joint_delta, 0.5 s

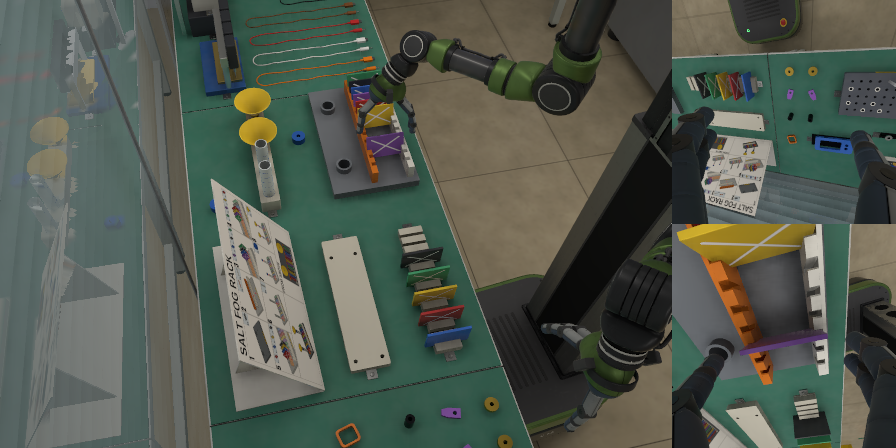R joints 52 -8 93 36 -63 135, 357 -450 124, 4 19 -98, -97 23 1, 118, tips 0 -68 145, 12 67 147, -12 67 147. L joints 24 -8 139 -16 -107 -132, 367 339 371, 10 -26 -96, 24 94 -23, 126, tips 0 75 145, 12 -74 147, -12 -74 147. Torso joints 842. Base. Camera 807 560 1299, -17 -54 -83, -95 30 0

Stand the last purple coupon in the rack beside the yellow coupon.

R478500456497544473501t500501500i500500500m500500500 B500500500
